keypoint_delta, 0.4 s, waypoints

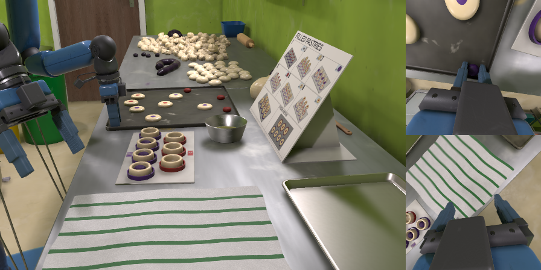R -253 285 635, 48 82 -30, -53 0 -85, 94. L -275 436 1230, 7 100 1, 9 1 -100, 28. Base. Camera 456, -1 37 93, 100 1 0

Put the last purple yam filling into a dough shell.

L505464492507500505508500496 B500500500
